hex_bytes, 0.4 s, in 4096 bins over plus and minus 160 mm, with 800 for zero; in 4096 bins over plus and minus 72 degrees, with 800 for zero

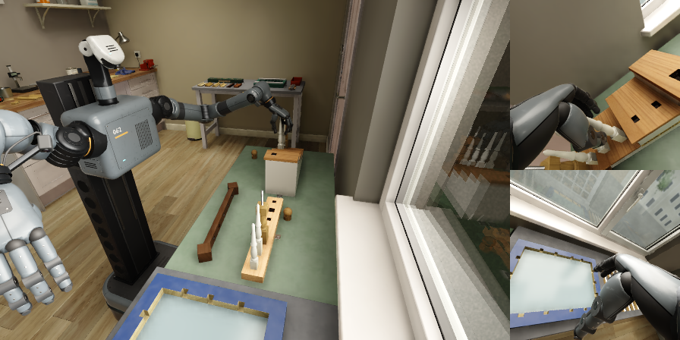R -330 320 266, 1 100 0, 71 0 -71, 96, tips 17 -13 122, 29 106 123, 6 107 125, -18 107 121. L 121 475 1196, 1 100 -1, -97 1 26, 36, tips 17 -20 123, 26 -73 125, 6 -73 125, -13 -41 67. Base. Camera 703, -1 50 86, 100 2 0

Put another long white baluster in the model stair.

8008008008008008000008008008008008008008008008008008008007EA8067E27F88048009FC800800800800800800800800800800800800800800800
